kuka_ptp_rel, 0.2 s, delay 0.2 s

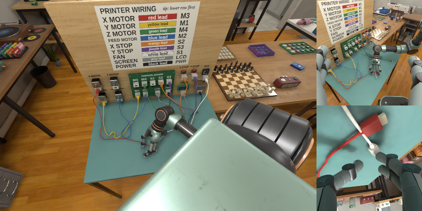R joints -12 19 107 54 -89 -158, 354 -185 38, 1 58 -81, -96 23 15, 22, tips 0 -19 145, 12 19 150, -12 23 147. L joints -15 146 117 45 66 147, 431 128 554, 0 -96 -29, -100 0 0, 126, tips 0 75 145, 12 -74 147, -12 -74 147. Torso joints 791. Base. Camera 108 -51 746, 45 -42 -78, -68 -73 0

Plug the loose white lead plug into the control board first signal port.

R: PTP_REL {A1 -0.56, A2 0.18, A3 -0.88, A4 0.36, A5 1.13, A6 -0.70}
R: GRIP(22.0)
L: PTP_REL {A1 -0.07, A2 -0.03, A3 -0.08, A4 -0.03, A5 0.04, A6 0.01}
